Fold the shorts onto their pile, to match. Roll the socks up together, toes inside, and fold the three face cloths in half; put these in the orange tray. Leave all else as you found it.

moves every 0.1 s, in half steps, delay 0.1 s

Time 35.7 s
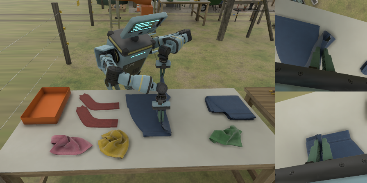C536 R539706449502589454400500495008e463639485 L549681552499600500600501505008e599618612

R520498500 L526498499 B491488504
R521498499500502500500 L526498499501502498500 B491487504
R521500499 L528500499e504498511 B490487505
R521502499500502500500 L528500496500502500500 B490487505
R520500498 L528498499 B490487505
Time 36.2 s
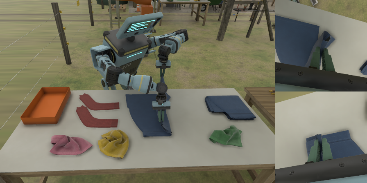C536 R539706449502588453400500495008e463641486 L549681552500600500600500505008e592619616

R524498499 L530500501500502500500 B490486505
R522500497500502500500 L530500498 B490486505
R521500499 L528500497500502500500 B490486504
R521500499498502499500 L528500500 B490487504
R523500498498502499500 L528500500500502500500 B490487505
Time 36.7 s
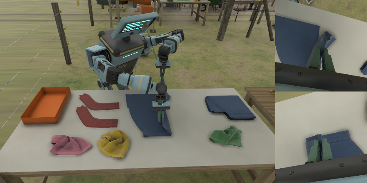C536 R539706449502589454400500495008e463642487 L549681552499600500600501505008e586620620

R524500499500502500500 L528500500 B490487505
R520500498 L527500499501502498500 B490487504
R520500498500502500500 L528500497 B491487504
R520500498 L527500499500502500500 B491487504
R520500498499502502500 L527500499 B491488505
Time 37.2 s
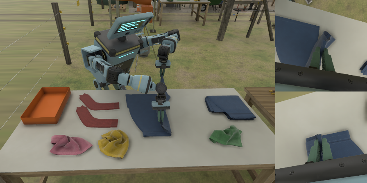C536 R539706449503589454400500495008e463644491 L549681552500600500600500505008e578622624

R520500498 L524498499500502500500 B491489504
R518498500498502499500 L524498500e500496506 B492489504
R517500499 L524500500498502499500 B492489504
R517500499 L521500497 B492490504
R514500499500502500500 L520500499500502500500 B493490503
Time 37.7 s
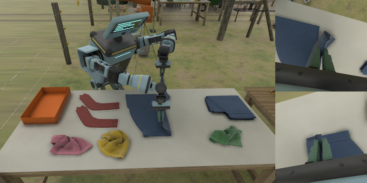C536 R539706449503588453400500495008e464646496 L548681552500600500600500505008e571623627

R516498500 L520498502 B494491503
R514502499 L517500499 B494492503
R513502498 L515500498 B494493502
R511500499 L514500499 B495493502
R508498500500502500500 L513500501500502500500 B496494502
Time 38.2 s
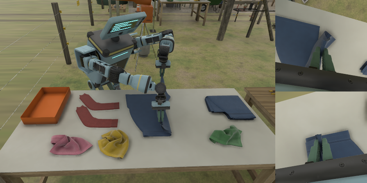C536 R539706449503588453400500495008e465648500 L548681552500600500600500505008e565624628

R508500500 L510500501 B496495502
R507500498 L510500501 B497496501
R506500500 L507500501 B498497501
R504500498 L506500500 B498498501
B498498501
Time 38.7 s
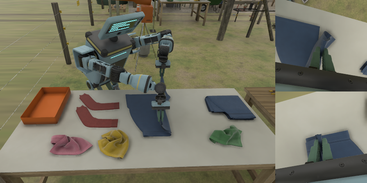C536 R539706449503588453400500495008e466650505 L548681552500600500600500505008e563624629

R501500499 L503498500
L500498500
hold
hold
hold
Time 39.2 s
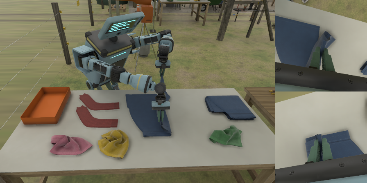C536 R539706449503588453400500495008e467650505 L548681552500600500600500505008e563624629

hold
hold
R500500500
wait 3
L500500500
hold
hold
Le503510500
Le507526495
Le510536501
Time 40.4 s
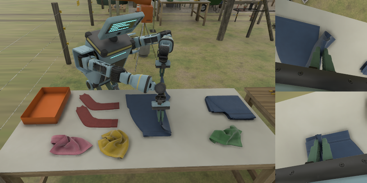C536 R539706449503588453400500495008e466650505 L548681552500600500600500505008e563625629

Le510538495
Le507540495
R500500497500498497500 L490500499501500496500e504528493
R494506497501496490500 L470504497501500490500
R488508495503492484500 L453504495501500484500
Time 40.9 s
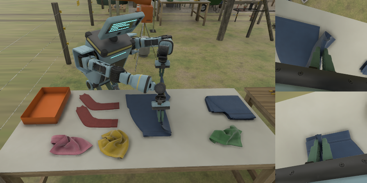C536 R539706449505588453400502494008e466650504 L547681552502600500600498505008e565635628

R488508495505490483500 L444502493502500483500
R490510496503490481500 L440504494502500483500
R491512498503492481500 L442504496500500482500
R490512496505492480500 L442508496500500482500
R489512498505490480500 L445520496500500482500
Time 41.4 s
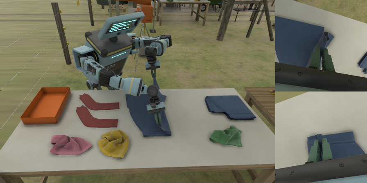C536 R536710448525587458403521485009e447647486 L530683551520598501598480505008e560631616

R487516499503490481500 L447532496500500482500
R489516501503490481500 L447538496500500482500
R490516499505490480500 L446538497500500482500
R490516499505492480500 L448536498502500480500
R487518499503492481500 L449538497502500480500e460518437
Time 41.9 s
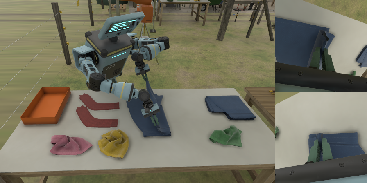C536 R532714448544582464410539478009e433651478 L515693550538592502592462505008e552631600

R490516499505492483500 L455542497502500483500
R491518498505492483500 L459546498501500484500
R493518499505492483500 L463546496501500484500
R490518499503492484500 L463548496501500484500
R490518499503492484500 L462550498501500484500
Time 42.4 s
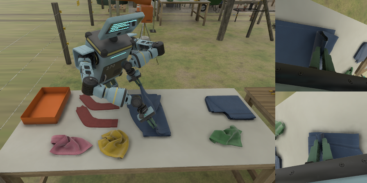C536 R530718447558576471419552474009e425655475 L505704549551586503586449504008e543637588

R490520499503492481500 L463550499501502484500
R492522500505492480500 L469558499501502484500
R491524498505492480500 L474566498502500486500
R493526499505492480500 L477570498501500487500
R492524500506494481500 L480564498499500489500
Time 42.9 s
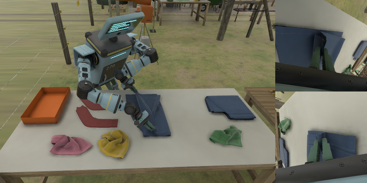C536 R527725447574564480433568470009e416663474 L496722549564576503576435503008e526649574

R494512500504496487500 L487536499
L496510502
L501500501500500500500
hold
hold
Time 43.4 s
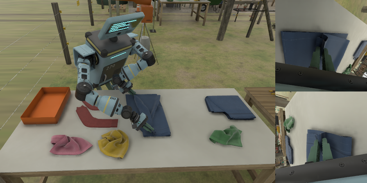C536 R527727447578560482438572471009e414665474 L494727549567574503574433504008e523652573

hold
hold
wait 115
R499502499501500501505 L499502499500500500510
R499504499501500501513 L497504500500500500514
R497506500500500500500 L497506500e499512501
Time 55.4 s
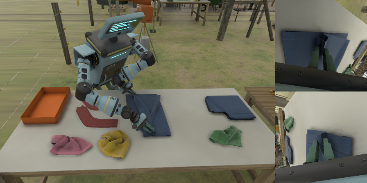C536 R526727447578561482437572471022e414665474 L494727549567574503574433504022e522652572

R496506502 L494506500e504518504
R482502500499502501500 L482504500499500510500
R466502499500502506500 L467504497500500518500
R457498496500502506500 L459502498500500521500
R459502498500502506500 L459504498498500523500
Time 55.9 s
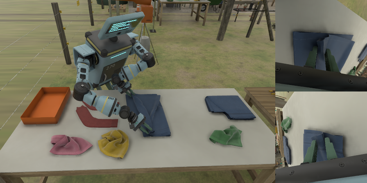C536 R521728447576562481435571471022e410665473 L489728549560580503580440504022e523655573

R459504498500502506500 L460504499498500523500
R459502498499502504500 L460502499498500523500
R459500498499502504500 L459502498500500524500
R463498499500502506506 L462500498500500524506
R474488498499504516500 L476488497498500523500
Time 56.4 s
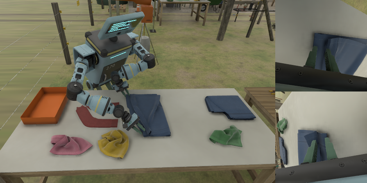C536 R510728446573566479431567472022e400663472 L477729548541591502591459504022e525658574

R487476499500508524512 L490476499497500524508
R493466502500510527500 L497470500498500526500
R493468502500510527506e525462496 L499470501498500526505
R492468500497510527500 L496470499498500526500
R492468500499510528505 L494470500500500524506
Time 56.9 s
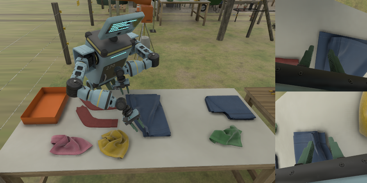C536 R506720446552581473415548478040e403654471 L474721548516599500599484505039e535658581

R492466500500510527500 L497470500500500524500
R490468499498508526500 L503470500498500523500
R485476505500504518500 L533476503499498516500
R478484512502500513504 L564484504500494506503
R472488513501498511500 L578486506500492500500
